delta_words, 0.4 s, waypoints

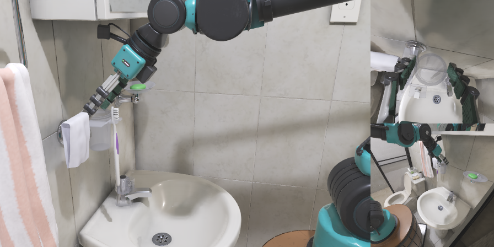R -188 200 679, -63 77 14, 21 0 98, 66. Camera 1288, 0 33 94, 100 -1 0

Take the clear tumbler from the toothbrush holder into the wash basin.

R right 34 up 87 tipaway 3 tipleft 14 close 11
